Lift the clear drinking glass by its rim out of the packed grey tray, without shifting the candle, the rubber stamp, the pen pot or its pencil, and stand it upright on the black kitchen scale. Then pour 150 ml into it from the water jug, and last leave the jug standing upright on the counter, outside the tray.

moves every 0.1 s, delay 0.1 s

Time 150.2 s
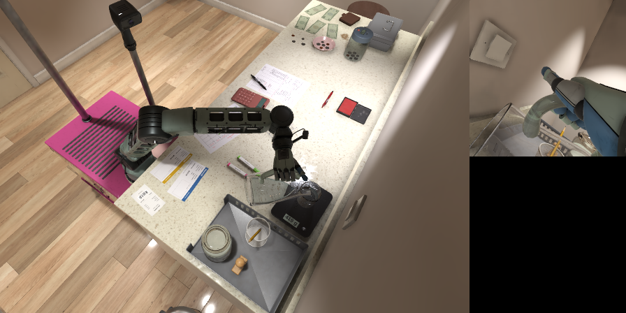C558 R549691342525575439479442421000t555580566i518534556m504534548r489535547l476538554e436677390

R492489501502500494500
Rl500500499
R497496501501500501500
Rr500502497
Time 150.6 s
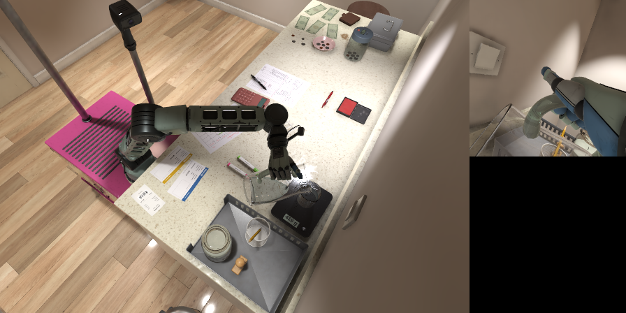C558 R546689342533573439474446420000t555580566i518534556m504534548r489535547l476538554e431674389

Rl500500499
R499496501501500501500
hold
Rl500500499
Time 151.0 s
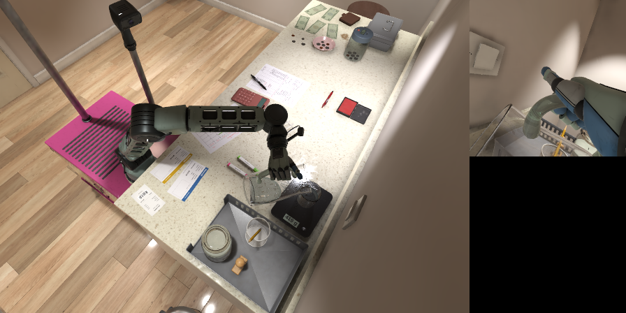C558 R546689342533572439473446420000t555580566i518534556m504534548r489535547l476538553e431674389

hold
hold
Rl500500499
hold
